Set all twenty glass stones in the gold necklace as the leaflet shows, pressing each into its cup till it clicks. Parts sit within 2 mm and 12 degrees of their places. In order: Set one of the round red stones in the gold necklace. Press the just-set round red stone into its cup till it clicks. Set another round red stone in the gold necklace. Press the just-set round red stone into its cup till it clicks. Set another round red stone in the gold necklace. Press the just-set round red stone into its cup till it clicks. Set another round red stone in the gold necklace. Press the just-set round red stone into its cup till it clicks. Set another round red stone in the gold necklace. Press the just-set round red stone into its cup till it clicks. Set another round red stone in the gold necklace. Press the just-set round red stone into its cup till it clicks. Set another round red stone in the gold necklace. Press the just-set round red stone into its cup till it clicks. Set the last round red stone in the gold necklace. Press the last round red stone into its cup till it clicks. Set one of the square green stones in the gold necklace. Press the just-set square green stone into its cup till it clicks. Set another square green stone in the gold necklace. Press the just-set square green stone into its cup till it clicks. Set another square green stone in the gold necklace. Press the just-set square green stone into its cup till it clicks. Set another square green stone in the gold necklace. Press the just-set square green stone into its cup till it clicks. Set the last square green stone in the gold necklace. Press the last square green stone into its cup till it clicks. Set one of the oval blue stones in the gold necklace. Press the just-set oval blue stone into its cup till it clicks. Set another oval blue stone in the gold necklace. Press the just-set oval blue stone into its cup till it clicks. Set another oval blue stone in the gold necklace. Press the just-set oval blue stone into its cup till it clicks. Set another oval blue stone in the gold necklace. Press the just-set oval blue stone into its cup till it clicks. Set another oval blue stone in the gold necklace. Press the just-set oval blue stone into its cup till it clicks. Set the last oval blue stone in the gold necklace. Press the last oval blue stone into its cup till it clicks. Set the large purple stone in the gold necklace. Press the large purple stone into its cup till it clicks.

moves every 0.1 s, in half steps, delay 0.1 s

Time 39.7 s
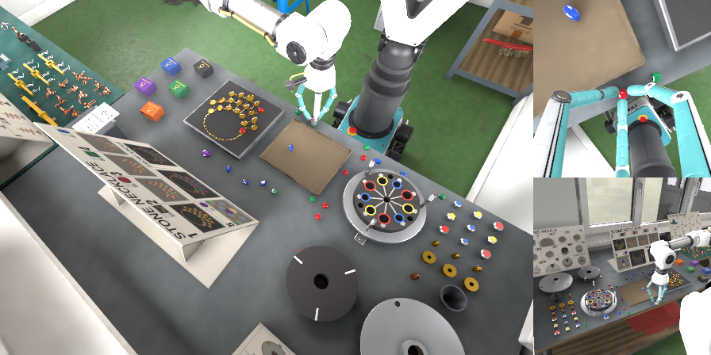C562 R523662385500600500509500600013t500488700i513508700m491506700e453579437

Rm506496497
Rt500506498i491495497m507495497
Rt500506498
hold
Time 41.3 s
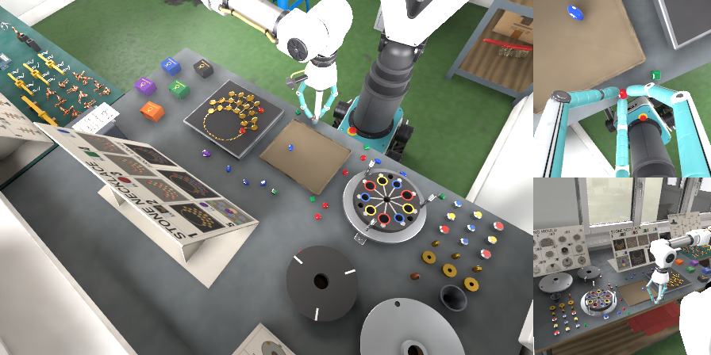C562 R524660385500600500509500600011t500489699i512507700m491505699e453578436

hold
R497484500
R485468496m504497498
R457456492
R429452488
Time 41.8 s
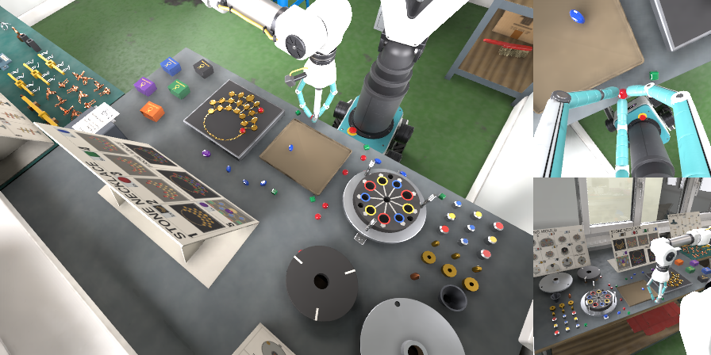C562 R522657384500600500509500600011t500489699i512507700m491505699e453578437

R401458484
R383466480
R372476478e494500579
R369484478e495502571
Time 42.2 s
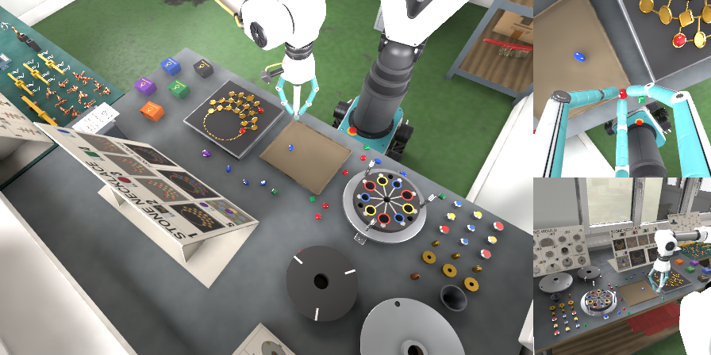C562 R507651381500600500509500600011t500488699i512507700m491505699e451576448

R372492478501502502500e497504557
R381500481e497508547
R404506484
R428512491
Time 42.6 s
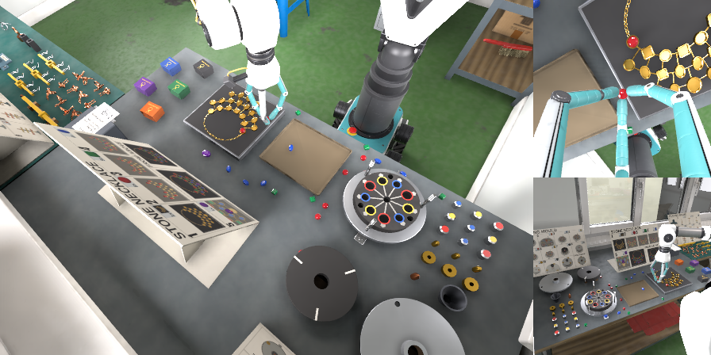C562 R487650378501600500510500599011t500488699i512507700m491505699e450577458

R458510494
hold
hold
hold
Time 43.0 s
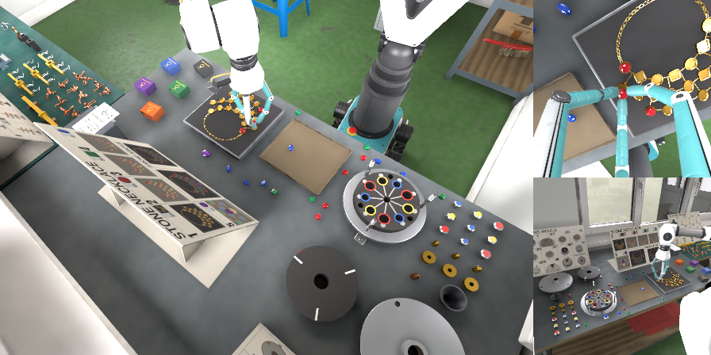C562 R480652377500600500510500599011t500488699i512507700m491505699e450578460

hold
R503508500
R503516500
R503522500
R502520499
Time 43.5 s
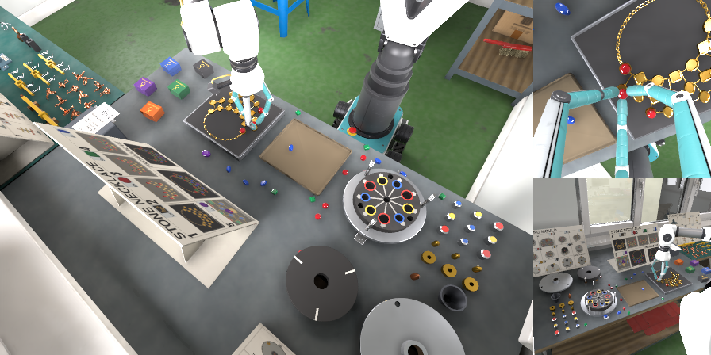C562 R480654377500600500510500599011t500488699i512507700m491505699e450578460

R502512499
hold
hold
hold
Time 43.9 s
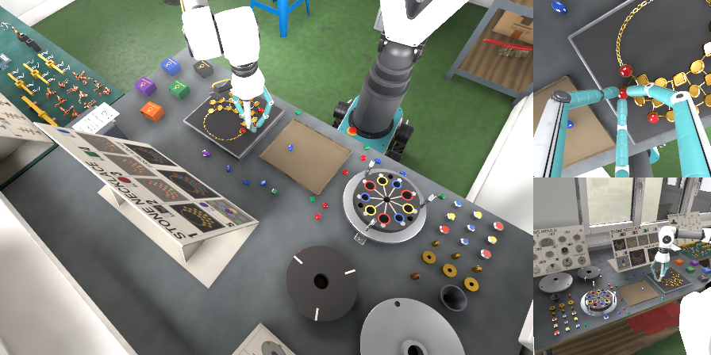C562 R480656376500600500510500599011t500488699i512507700m491505699e450579460

Rt500503499i496497499m504498499
Rt500501500i499499500m501499500
Rt500499500i501500500m499500500
Rt500499500i501501500m499501500
Rt500498500i502501500m498501500
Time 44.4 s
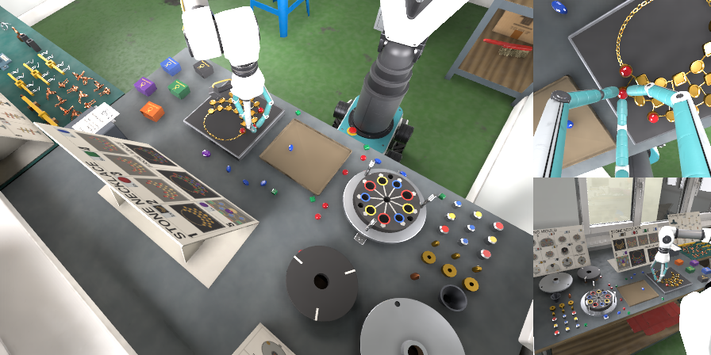C562 R480656376500600500510500599013t500488700i513507700m490505700e450579460

Rt500498500
Rm498501500
Ri499500500m498501500
R503496500
R501484502i499499499
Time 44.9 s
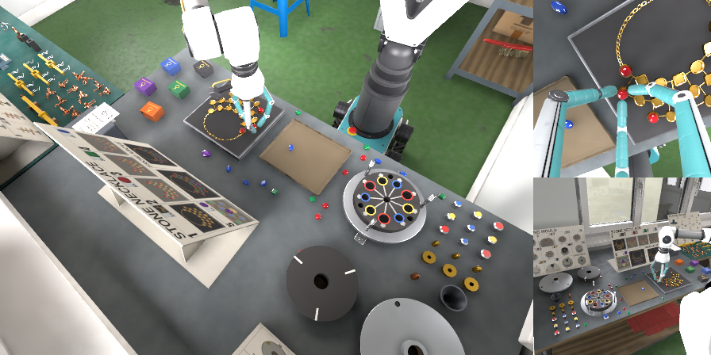C562 R479656376500600500510500599018t500485700i514508700m487507700e450579460

R498474501
R498474501
R500482500
hold
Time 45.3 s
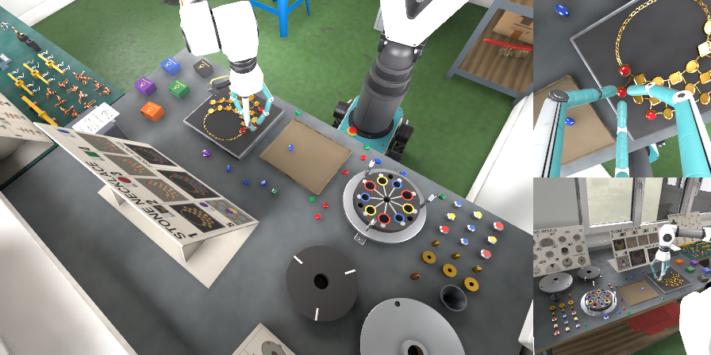C562 R479653377500600500510500599017t500485700i513507699m487507700e450579460

hold
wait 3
R503498500t500503500i498499500m503498500
R503500500t500506500i496498500m505497500
hold
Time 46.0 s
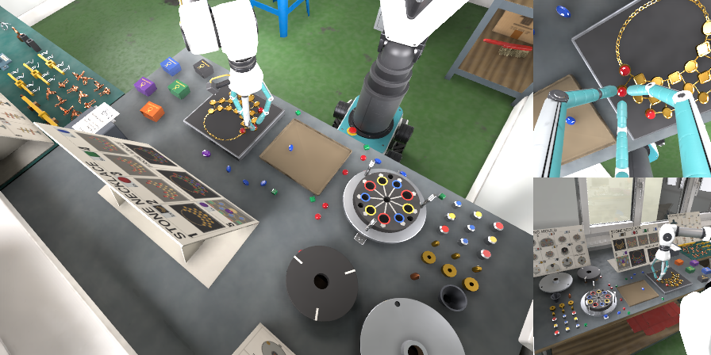C562 R479653376500600500510500599016t500486700i513507699m488507700e450578460

R503502500t500506500i496498500m505497500
R503506500t500506500i496498500m505497500
R503512500t500506500i496498500m505497500
Ri496498500
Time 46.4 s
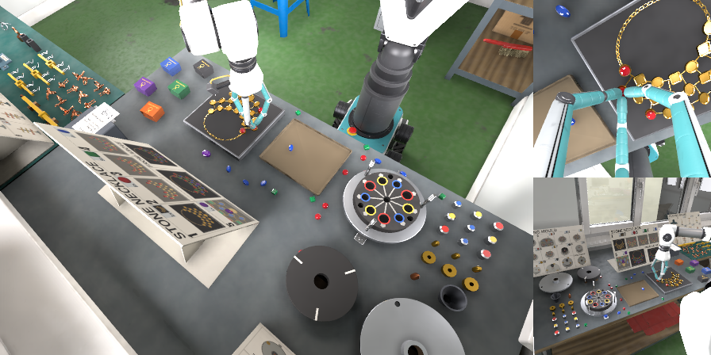C562 R479653376500600500510500599002t500494700i508504699m494503700e450579460

Ri496497500m502499499
R501506502t500507497i494496497m508495496
Rt500509496i491494496m511493495
hold
hold
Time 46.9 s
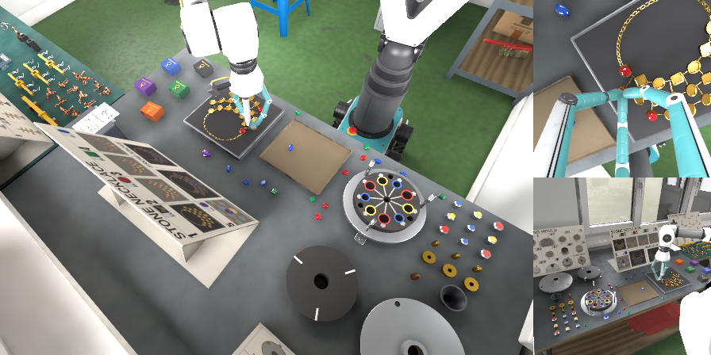C562 R479654376500600500510500599000t500496699i506504700m495504700e450579460

R509500488i492495496
R517494472500502500500t500501499i497498498m504497498
R534492445500504500500t500487500i508504499m492504499
R550490420499506498500t500478501i514506500m483508500e506490414
R563490401499506498500t500481500i512503499m483509500e512486389
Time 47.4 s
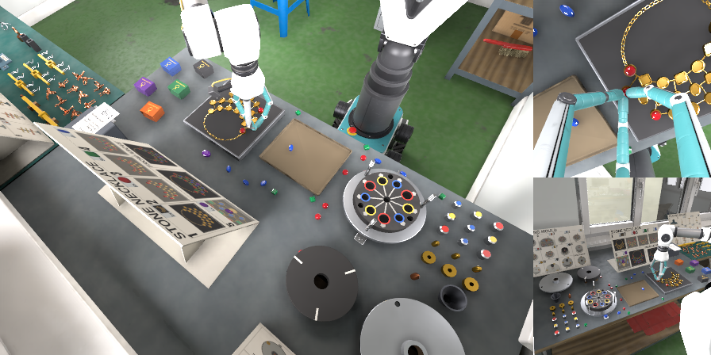C562 R480654374500600500511500599007t500493699i512510700m494504699e450578456

R569490392500508500500t500490500i508504500
R571490388498508501500i503502500m496502500
R573494386498508501500
R573496384498508501500
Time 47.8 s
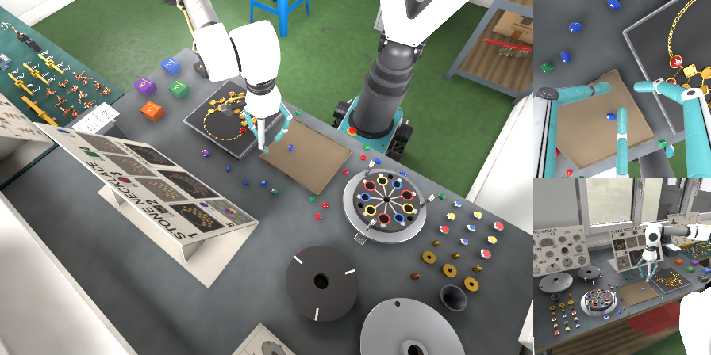C562 R490653357500600501515499599040t500474699i523513699m478513699e453576437

R574498385498508501500
R573500384498508501500
R574502385497508500500e558500387
R571504385497508500500
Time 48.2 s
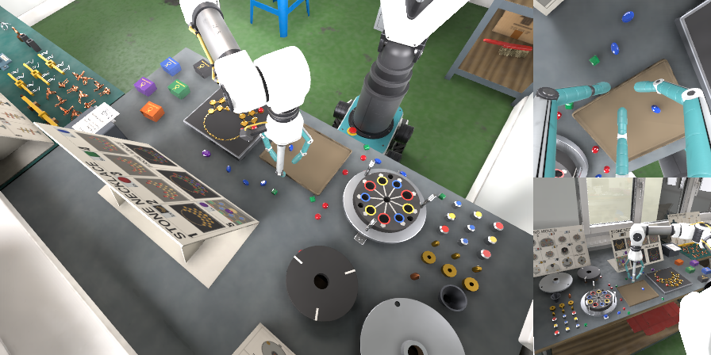C562 R501653339500600501519499598040t500474699i523513699m477513699e460576417

R573504386497508500500
R569508389498508501500
R564512398498508501500
R554516418
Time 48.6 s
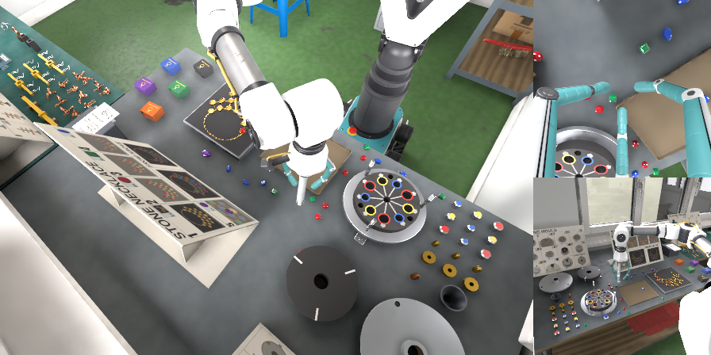C562 R512654321500600501523499597040t500474699i523513699m477513699e471576400

R540518440497506500500
R524512465
R512506483
hold
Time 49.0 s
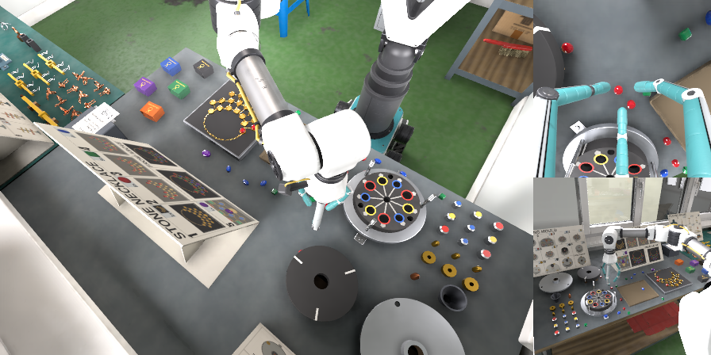C562 R519656310500600500527500596040t500474699i523513699m477513699e480578390

hold
hold
hold
R501510502t500505500i496498500m504498500
R501522502501500502500
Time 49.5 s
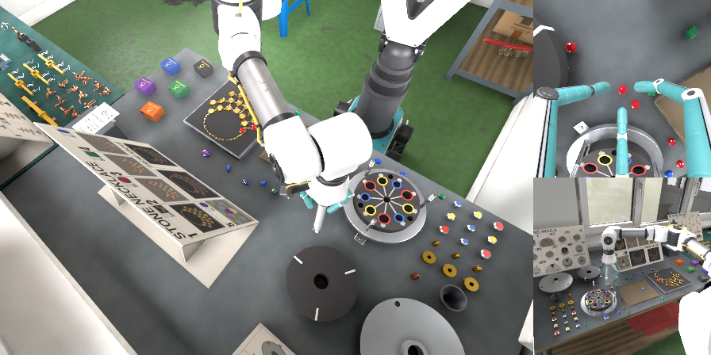C562 R520657309500600500527500596040t500474699i523513699m477513699e480578389

R501530502t500505500i496498500m504497500
R501528502t500505500i496497500m504497500
R500518500t500505500i496497500m504498500
Rt500505500i496498500m504498500
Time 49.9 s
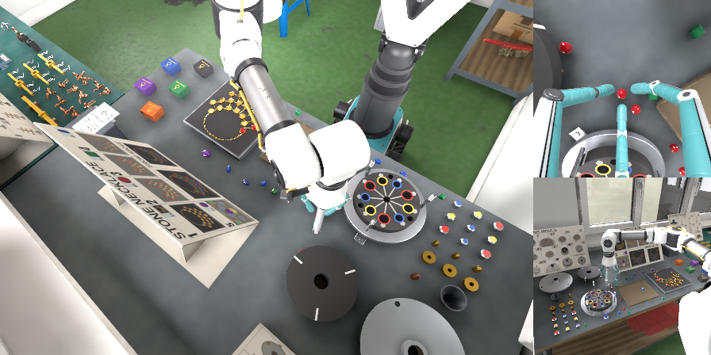C562 R520661309500600500527500596026t500482699i518510699m483510699e480580389

Rt500505500i496498500m504498500
R503498500t500505500i496498500m504498500
Rt500505500i496497500m504498500
Rt500505500i496497500m504498500
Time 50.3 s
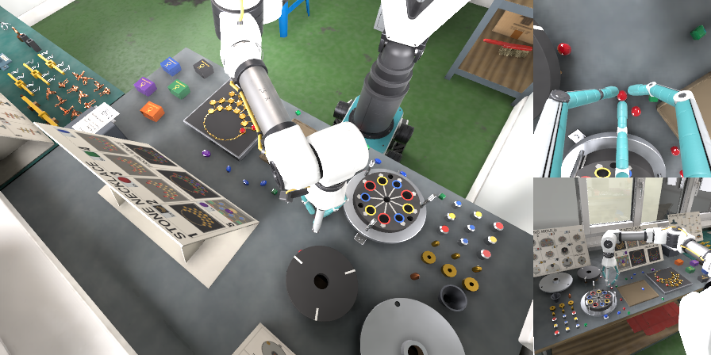C562 R519662309500600500527500596016t500488699i514508700m488508699e480581389

Rt500499500i496497500m499500500
R503498500t500501500i499499500m501499500
Rt500505498i494497498m506496498
R503498500t500507498i492496497m508495497
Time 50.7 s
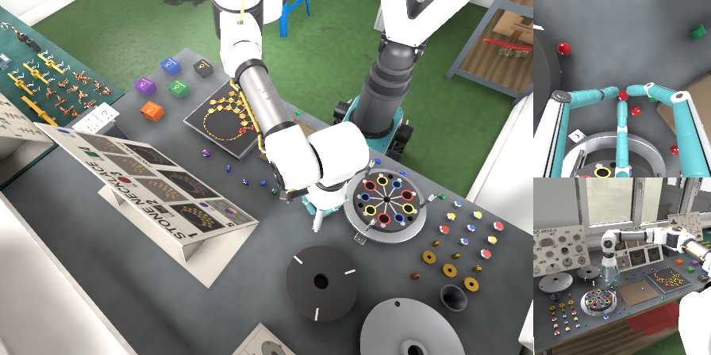C562 R520662309500600500527500596013t500489700i512507700m488507700e480581389

Rt500506498
Ri492495497
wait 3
R501496502
hold
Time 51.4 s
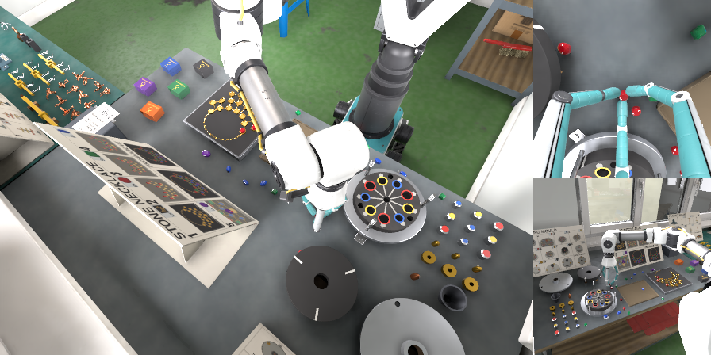C562 R520662309500600500527500596011t500491699i512506699m489506699e480581389

hold
R503490500i494497498m506497498
R501480502t500504499
R499468508i495497498
R492458519m505497498
R477452542
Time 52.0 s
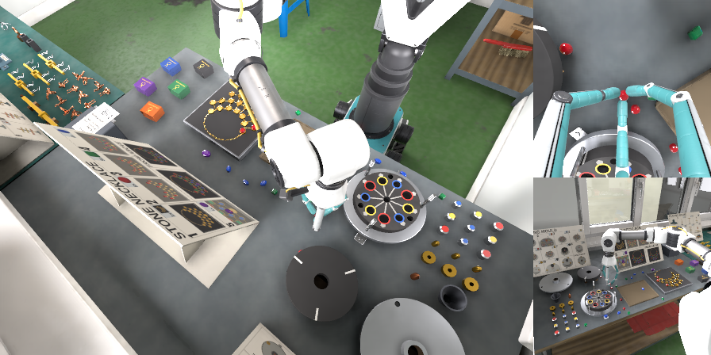C562 R519660309500600500527500596011t500490699i512506700m489507699e480580389

R461450569
R445452593i495498499
R434458609
R429468620
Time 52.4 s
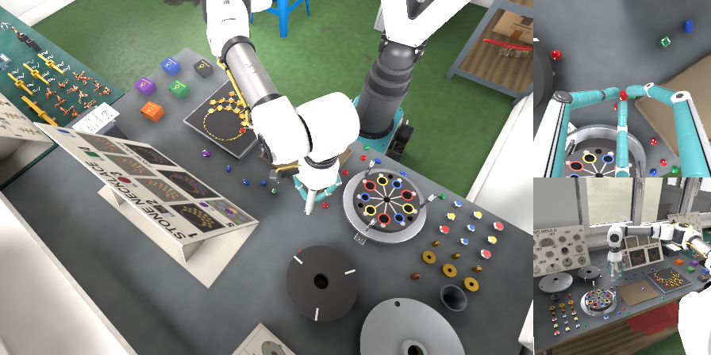C562 R514652318500600500527501596011t500491699i512507700m489507699e473576397

R426474622t500503499i495497498m505498498e428488621
R427480624e436488622
R427484624e441498629
R427488624e447504634
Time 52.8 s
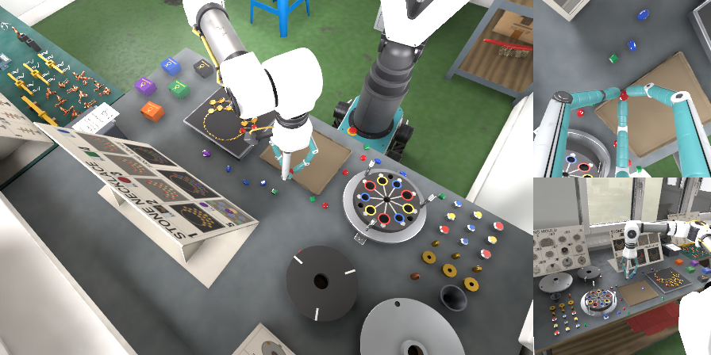C562 R502648336500600499527501596011t500491699i512507700m489507699e461573416

R426490625e456508635
R426494625e464510636
R426496625e470512644
R426502625e479518643
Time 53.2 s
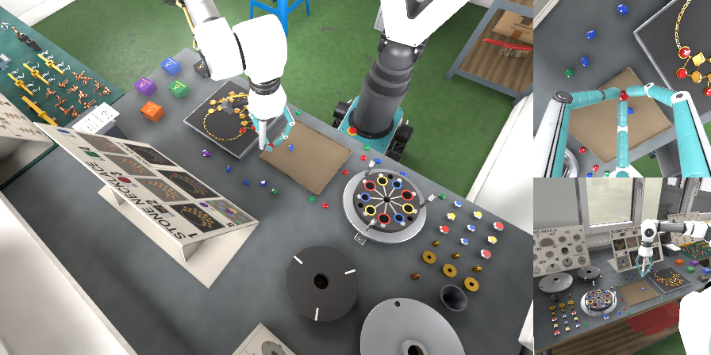C562 R490647355500600499527501596011t500491699i512507700m489507699e453574437

R427504624e487520644
R431508618e495522638
R437512609e503522628
R448518588e506520602
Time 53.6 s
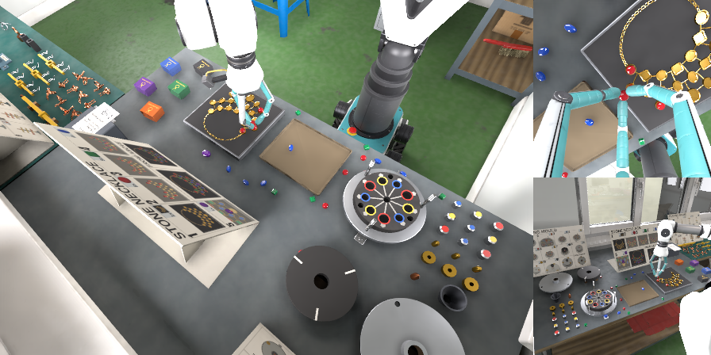C562 R478648375500600499527501596011t500491699i512507700m489507699e450576460

R463522565e508516574
R480518537
hold
R499502506
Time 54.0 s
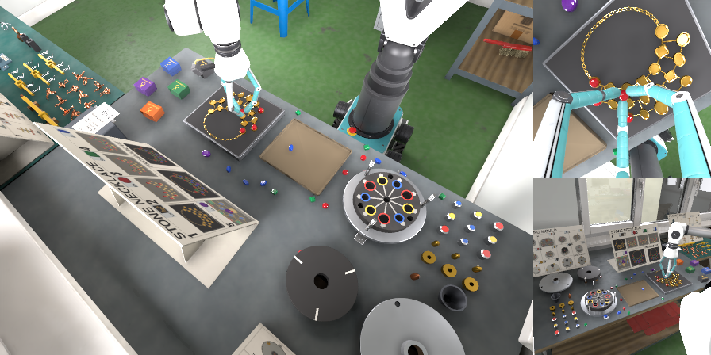C562 R470651386500600500527500596011t500491699i512507700m489507699e451579473

hold
hold
hold
R501508502
R501518502
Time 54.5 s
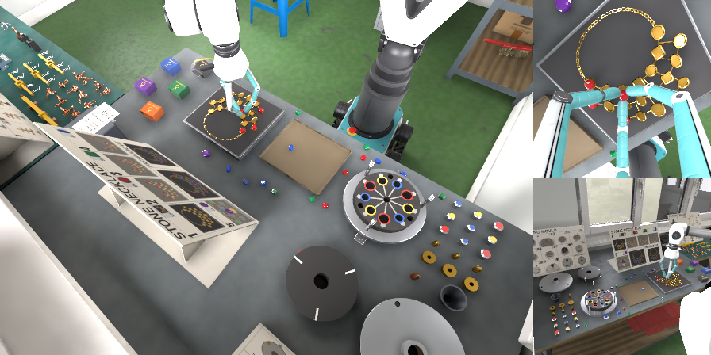C562 R470652387500600500527500596011t500491699i512507700m489507699e451579474

R501524502
R503522500i495499498m504497499
hold
hold
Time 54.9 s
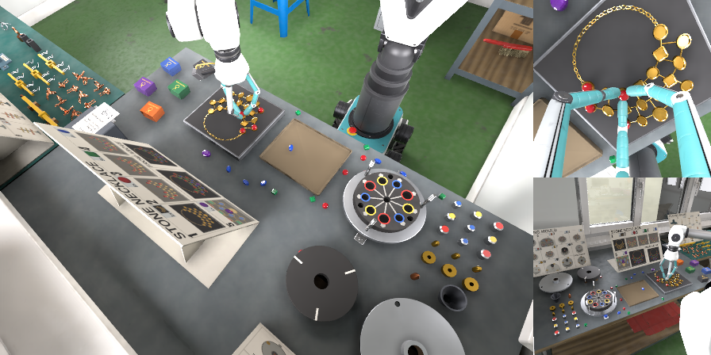C562 R470655387500600500527500596011t500491699i512507699m489507699e451580474

R503500500
Ri495497498
hold
hold
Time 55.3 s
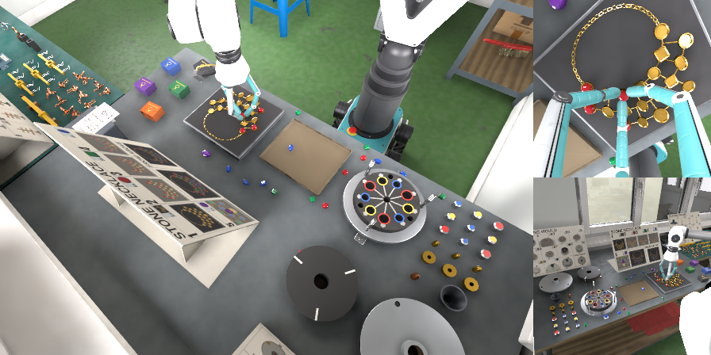C562 R470656387500600500527500596011t500491699i511507699m489507700e451580474

Rt500502499i498499499m503499499
Rt500501500i500501500m501500500
Rt500499500i501501500m499501500
Rt500498500i501501500m498501500
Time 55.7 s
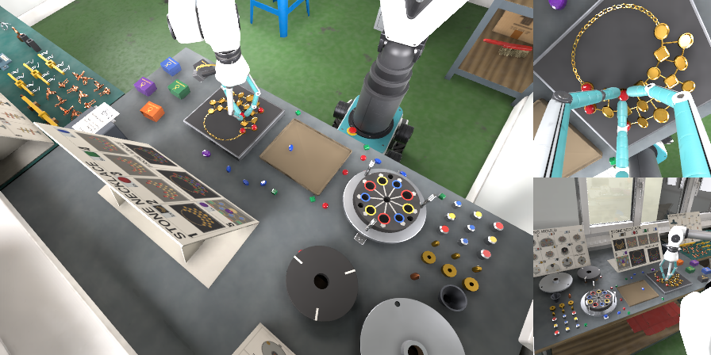C562 R470656387500600500527500596013t500490700i512508699m488507700e451580474

Rt500497500i502501500m498501500
hold
Rt500497500i500499500m500500499
Rm501499500
R503490500
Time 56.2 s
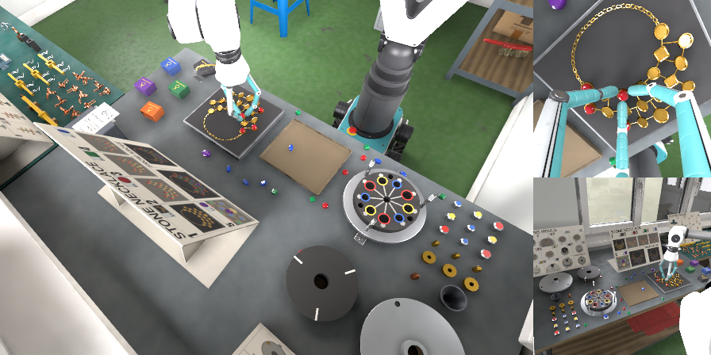C562 R470656387500600500527500596018t500486699i513508699m487508699e451580474

R502478503
R502472503
hold
R502486503
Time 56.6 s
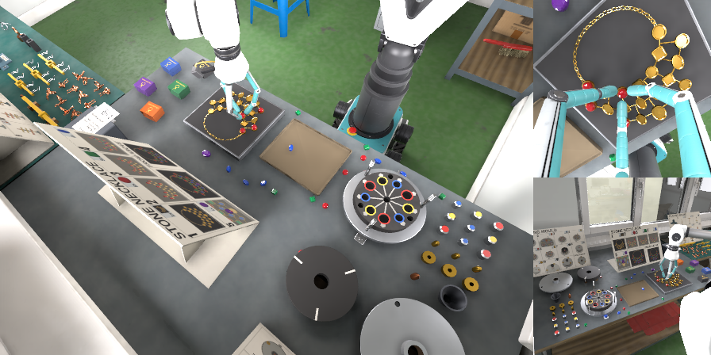C562 R470653388500600500527500596017t500485699i513508699m487507700e451580474

hold
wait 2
R503498500
Rt500505500i496498500m505497500
R503500500
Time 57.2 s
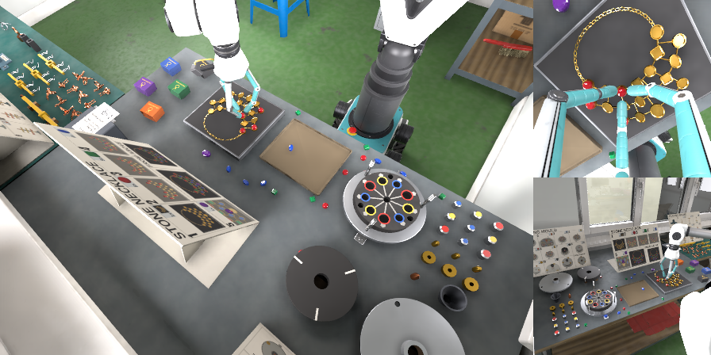C562 R470652388500600500527500596017t500485699i513508699m487507700e451580475

Rt500505500i496498500m505497500
R503502500t500505500i496497500m505497500
R503506500t500505500m505497500
R503510500t500505500i496497500m504497500
